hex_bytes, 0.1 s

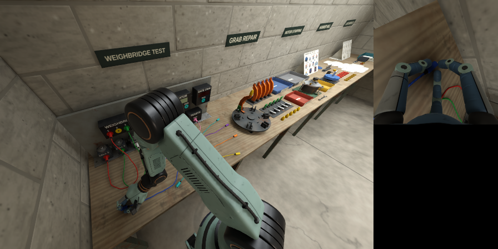R -297 687 157, -66 65 -37, -71 -38 60, 18, tips 0 -18 146, 12 7 145, -14 13 147. Base. Camera 1567, 0 69 72, 100 0 0

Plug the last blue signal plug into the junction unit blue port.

82381C76A7EC8117F6DCF80080080080E80D8008007F3800800800800
